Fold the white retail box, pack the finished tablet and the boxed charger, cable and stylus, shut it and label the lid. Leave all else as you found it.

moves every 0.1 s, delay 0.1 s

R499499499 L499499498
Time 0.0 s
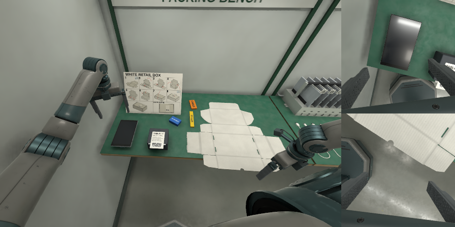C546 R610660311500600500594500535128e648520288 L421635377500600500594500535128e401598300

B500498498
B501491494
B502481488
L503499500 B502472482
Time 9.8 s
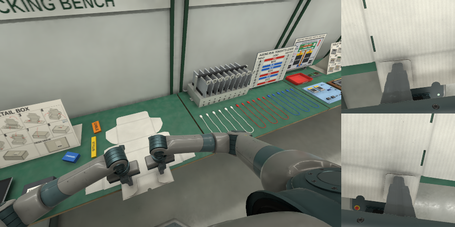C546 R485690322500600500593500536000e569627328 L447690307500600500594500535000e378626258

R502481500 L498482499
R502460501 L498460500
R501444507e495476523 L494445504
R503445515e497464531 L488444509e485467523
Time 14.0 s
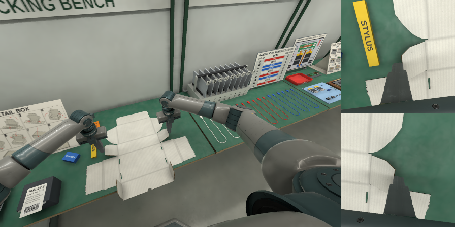C546 R493680383501600500594499535000e569607344 L400680348499600499593501536000e368605269

R449487481e462500505 L551487518
R449499481500500501500e459503502 L552500518e532504529
R451507482 L549507517e533505527
R457517482 L544517515
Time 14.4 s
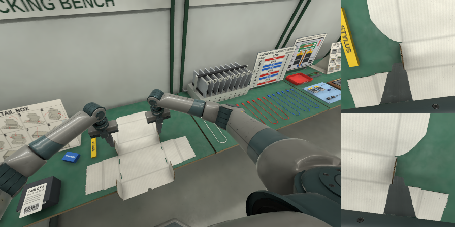C546 R476676376501600500594500535000e555606345 L418676354500600499593500536000e378605279

R464526485 L537526512
R476534489 L525534507
R487537494 L514536504
R497531498 L504530500
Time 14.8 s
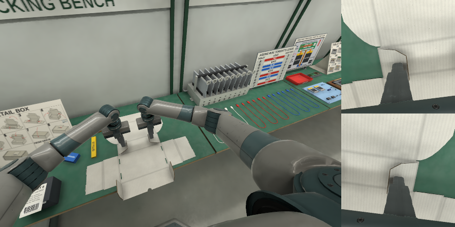C546 R466686372500600500594500535000e545611342 L427686358500600499593500536000e387610284

R501520499 L500520499
R503510500 L498510498
hold
hold
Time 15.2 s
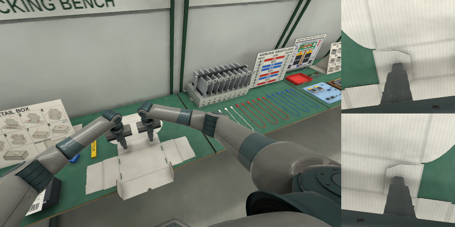C546 R465690373499600500594500535000e544613341 L427690359500600500593499535000e388612284

hold
R502482500 L500483498
R502459500499501499500 L501462496
R502442500498505500500e505477515 L507450492
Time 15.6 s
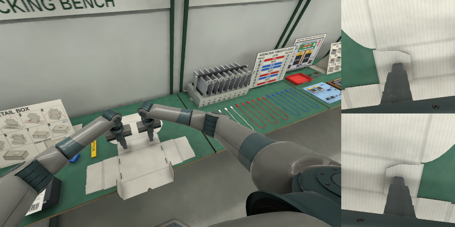C546 R466689373500600500594500535000e545613341 L427689358501600500593500535000e388611283

R502440498495510501540 L516451485500500501540
R502454497489518502540 L528469475500500500540e497495501
R502469498483526503540 L538486467500500500540e503505498
R502482501479533503529 L546503460499500500540e509514495
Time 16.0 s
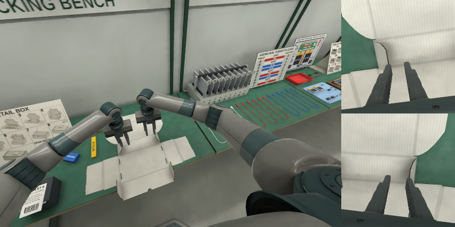C546 R466670372497600491598504519042e547606346 L435675352500600500593500536040e384608283

R502490502476537504500 L551511456499500500540
R501494501475540504500 L553516455
R501495501475541505500 L551519456
R500494502475541504500 L543528464
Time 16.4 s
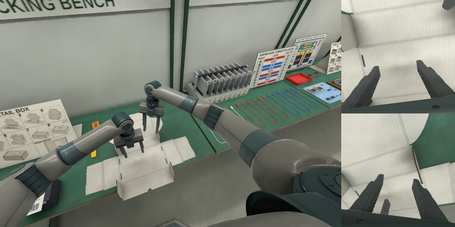C546 R467668373484593468596508474062e547607344 L451679338500600500593500536080e389616280

R500494503475541504500 L531537473
R499494505475541504500 L518536484
R499495505475542505500 L508529492
R499494507475542505500 L502519497
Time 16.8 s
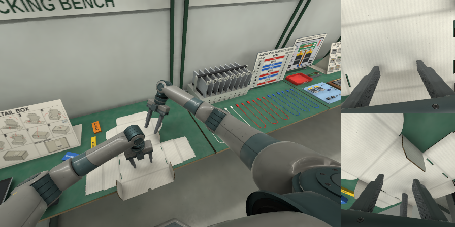C546 R466667374465583456578500438062e548610343 L459689332500600499593500536080e394622278

R500494507475542505500e523519487 L501514498
R500493509475541505500 L501509499
R499494510475541505500
R499494512475541505500
